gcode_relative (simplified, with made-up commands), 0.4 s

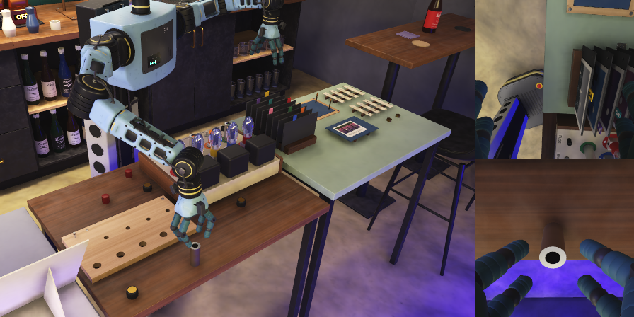R 524 -471 96, 12 -6 -99, 42 91 0, 42, tips 18 -30 131, 19 29 131, -19 29 131, -19 -29 131. L 372 399 305, 0 0 -100, 93 -37 0, 112, tips 19 66 131, 19 -66 131, -19 -66 131, -19 66 131. Base. Camera 971 -1296 952, -32 78 -54, 91 41 7

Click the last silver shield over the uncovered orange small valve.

T1 G91 G1 X14.7 Y-8.6 Z-9.4 A0.0 B0.0 C0.0 S43.3
